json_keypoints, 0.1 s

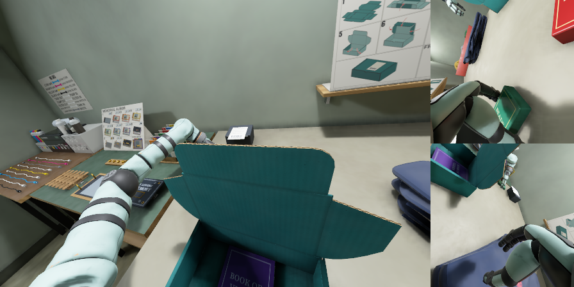R 447 -234 971, 14 -10 -98, 57 82 0, 48, tips 12 9 105, 18 69 105, 4 69 105. L 650 409 813, 37 1 -93, -3 100 0, 81, tips 13 9 103, 17 -87 105, 3 -88 105. Base. Head 37 13. Camera 266 57 1196, 63 59 -50, 57 -79 -22
{"right": {"points": [430.3, -221.9, 1089.2, 428.0, -261.8, 971.0, 466.5, -206.0, 970.9], "thumb": [12.2, 9.0, 104.6], "index": [17.7, 69.4, 105.2], "middle": [4.0, 69.3, 105.1]}, "left": {"points": [605.5, 408.2, 924.1, 649.1, 459.5, 812.8, 651.7, 358.9, 812.9], "thumb": [12.7, 9.3, 103.5], "index": [17.4, -86.8, 105.0], "middle": [3.1, -87.8, 105.0]}, "base": [0.0, 0.0, 0.000], "head": [0.654, 0.236]}

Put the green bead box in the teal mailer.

{"right": {"points": [430.3, -222.1, 1089.1, 427.8, -262.0, 970.9, 466.5, -206.1, 970.8], "thumb": [12.2, 8.8, 104.6], "index": [18.2, 69.9, 105.4]}, "left": {"points": [605.3, 407.9, 924.1, 649.0, 459.3, 812.8, 651.5, 358.7, 812.8], "thumb": [12.7, 4.8, 104.0], "index": [17.4, -84.8, 105.0], "middle": [3.1, -84.9, 105.0]}, "base": [0.2, -0.1, 0.000], "head": [0.652, 0.236]}
